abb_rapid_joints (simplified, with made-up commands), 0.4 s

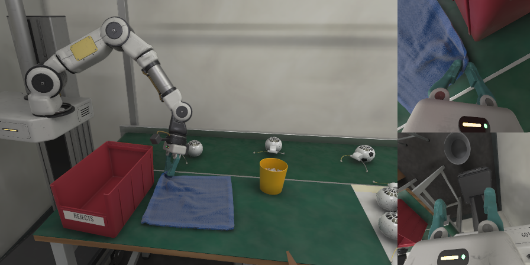R joints -30 24 7 102 -4 54 39, 396 67 181, 0 0 -100, 0 -100 0, 72. L joints 117 54 25 95 5 45 -149, 84 591 29, 42 -11 -90, -66 -72 -22, 5. Torso joints 598. Camera 784 863 490, -89 -22 -40, -24 97 0
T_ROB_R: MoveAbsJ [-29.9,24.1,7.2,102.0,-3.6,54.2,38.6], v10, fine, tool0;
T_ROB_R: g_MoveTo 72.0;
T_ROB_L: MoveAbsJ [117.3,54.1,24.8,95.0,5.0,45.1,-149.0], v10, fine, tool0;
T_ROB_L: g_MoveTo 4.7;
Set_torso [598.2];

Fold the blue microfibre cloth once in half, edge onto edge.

T_ROB_L: MoveAbsJ [117.3,53.2,24.8,95.1,5.5,45.2,-148.0], v10, fine, tool0;
T_ROB_L: g_MoveTo 6.7;
